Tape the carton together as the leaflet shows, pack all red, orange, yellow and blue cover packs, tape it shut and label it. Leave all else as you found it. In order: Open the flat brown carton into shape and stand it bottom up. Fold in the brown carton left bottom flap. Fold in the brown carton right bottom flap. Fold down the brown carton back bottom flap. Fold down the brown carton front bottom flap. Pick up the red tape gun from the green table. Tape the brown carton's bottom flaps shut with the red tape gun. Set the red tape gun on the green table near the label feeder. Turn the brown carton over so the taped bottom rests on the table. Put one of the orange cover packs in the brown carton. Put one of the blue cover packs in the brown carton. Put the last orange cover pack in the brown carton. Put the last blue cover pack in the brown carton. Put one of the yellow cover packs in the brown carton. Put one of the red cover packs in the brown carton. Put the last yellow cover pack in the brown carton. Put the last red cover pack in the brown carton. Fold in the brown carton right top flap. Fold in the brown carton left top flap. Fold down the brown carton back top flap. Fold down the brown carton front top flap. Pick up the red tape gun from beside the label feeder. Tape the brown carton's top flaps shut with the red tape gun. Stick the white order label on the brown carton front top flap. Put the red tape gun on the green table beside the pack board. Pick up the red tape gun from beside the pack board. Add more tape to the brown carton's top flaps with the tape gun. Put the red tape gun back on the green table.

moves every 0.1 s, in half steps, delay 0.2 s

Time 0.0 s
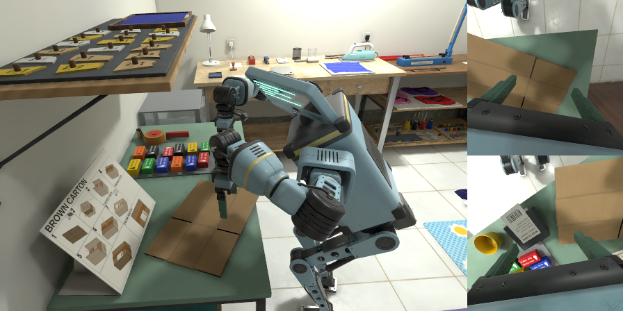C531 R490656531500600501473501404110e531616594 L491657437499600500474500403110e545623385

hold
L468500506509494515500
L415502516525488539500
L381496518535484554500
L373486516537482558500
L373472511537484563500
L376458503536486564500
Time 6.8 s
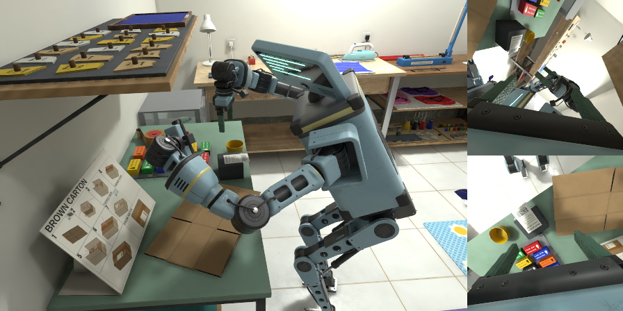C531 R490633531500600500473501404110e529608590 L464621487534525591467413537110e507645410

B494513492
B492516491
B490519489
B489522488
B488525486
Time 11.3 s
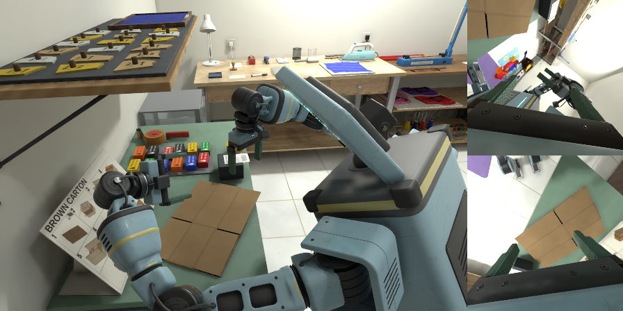C531 R507640461490599496422490438095e574610503 L464626433567536565505410544092e468645345

R535592569470554526465e606598591 L517564576509524562472
R533588568466552524500e612600574 L517566579509526562500
R535588569463550522500e620592557 L518570582506530558500
R535584569460550522500 L519566584505532557500
R535580566457550520500 L519566584500534557500
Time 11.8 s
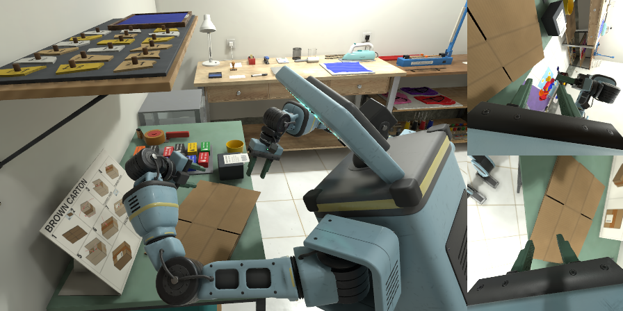C531 R517664479461590480410458490046e604633526 L469643454552566554562427529050e468644363

R531572557458546519500 L519568584499538556500
R518542535474528512500 L517566583498540553500
R505514510490510505500 L516564580495542551500
L513560574491544549500
L514558569491546546500
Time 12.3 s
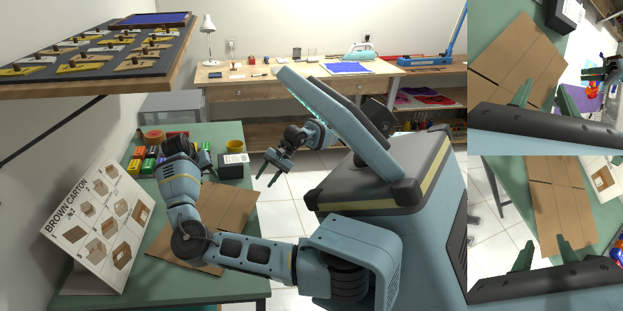C531 R523678490442576472419450531046e627647530 L474661477530588537595467500050e474639386

L512552564487546544500
L509544557485544540500
L505526534490528524500
hold
L497500498502500501500
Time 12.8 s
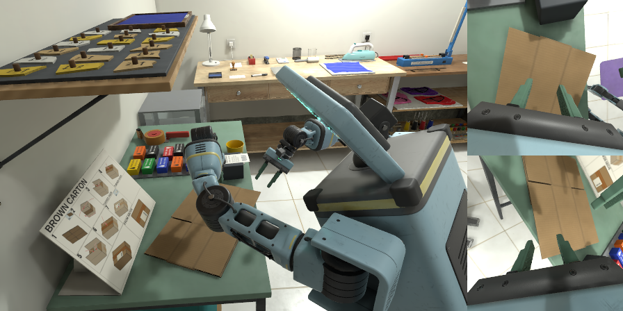C531 R523678491442576472419450531046e627647530 L477673493508598519593499464050e487634408

R500500500
hold
hold
hold
R485540498497500493500 L506542506
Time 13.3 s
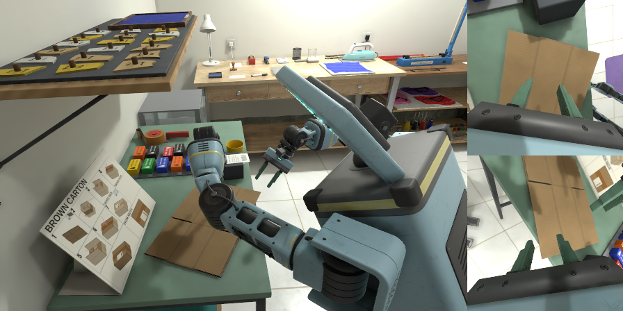C531 R523678491442576472419450531046e627647530 L476673493507598520593500464050e487634408

R473578495496500488500 L512582512
R468588494495500485500 L514602516
R473574498496500488500e464522490 L510590514
R483558501 L509570508
R487540502 L503550502
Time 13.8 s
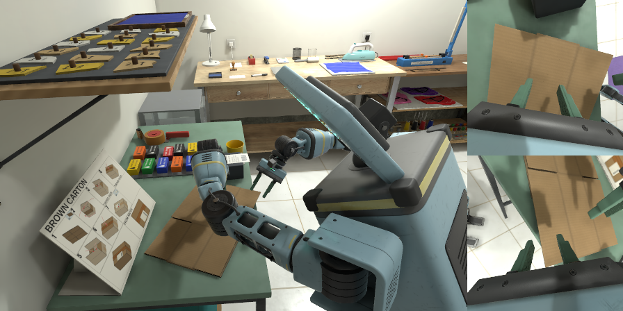C531 R517694490449581469415459533046e619653528 L479692495508598519593500464050e489643409

R488522504 L500540500
R485508505 L500534500
R484502507 L500530500
R485500509
R489492507503500507500
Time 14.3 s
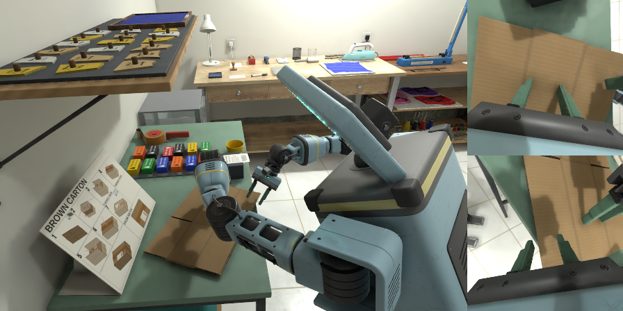C531 R514700490450581469415459533046e616656526 L479698496507598520593500464050e490646410

R493484503505500515500
R498478503510502522500
R498472503511502528500
R495470504512500531500
R492470505510498530500
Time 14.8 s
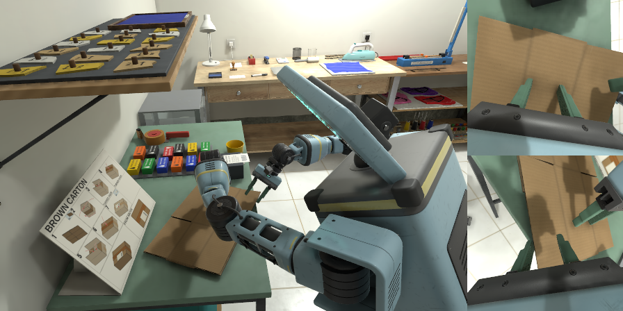C531 R513695491438574474422445530046e621656527 L479698496508598520593500464050e490646410

R490470505508500521500
R483472508506500513500
R468490513503500507500
R455512519
R452528524
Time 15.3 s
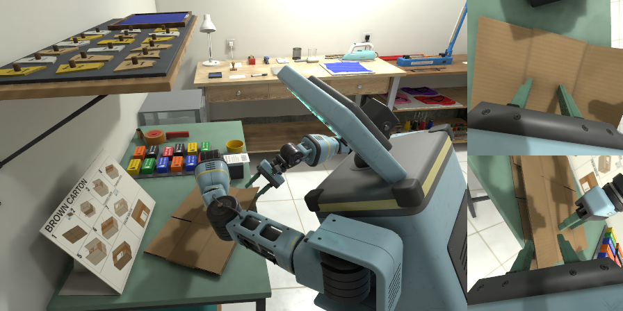C531 R511689492427564478432431526047e624657527 L479698496507598520593500464050e490646410

R459532524
R472522518499500502460
R485510509499500502460
R492502505502500501460
R493502503500500500473
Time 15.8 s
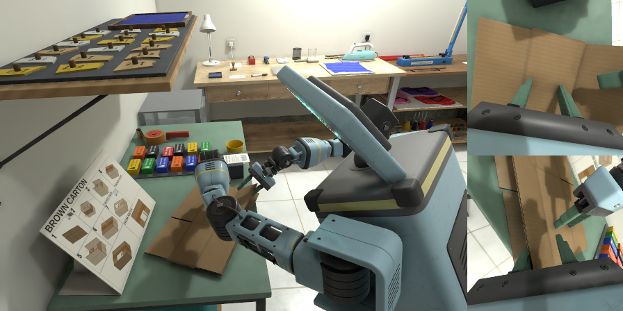C531 R504695496426563478433431526027e619659526 L479698496507598520594500465049e490646410

hold
hold
hold
hold
L498490480
L496450460
